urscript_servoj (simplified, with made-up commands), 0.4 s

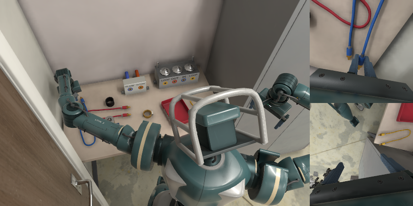R joints 146 53 -106 125 -52 98 -76, 302 -202 317, 9 -5 -99, 57 82 1, 110. L joints 98 84 -114 49 100 -76 5, 332 734 47, 3 4 -100, -66 75 1, 17. Torso joints 386. Base. Camera -319 84 1107, 57 16 -81, 27 -96 1
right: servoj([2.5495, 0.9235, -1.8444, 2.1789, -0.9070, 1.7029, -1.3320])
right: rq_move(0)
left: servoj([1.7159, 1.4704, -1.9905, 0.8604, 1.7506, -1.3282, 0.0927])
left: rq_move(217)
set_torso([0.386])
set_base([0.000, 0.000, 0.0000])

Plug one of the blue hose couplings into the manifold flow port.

right: servoj([2.5494, 0.9243, -1.8445, 2.1793, -0.9074, 1.7026, -1.3322])
left: servoj([1.8656, 1.5916, -1.8391, 1.2615, 1.5303, -1.5491, 0.3433])
left: rq_move(255)
